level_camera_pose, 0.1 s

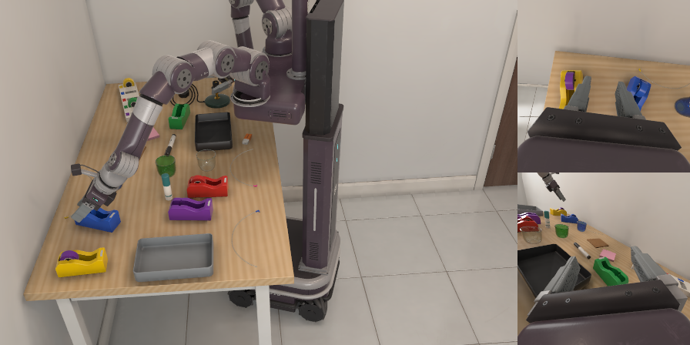R -247 962 1947, -73 7 -68, -64 -42 64, 94. L -545 965 1169, -69 72 2, 4 1 100, 46. Base. Camera 1895, -2 59 81, 100 4 0
R438741737427507432436458564094 L364741542431572502504501600046 B500500500

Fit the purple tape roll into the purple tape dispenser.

L367741531429570495494501600046
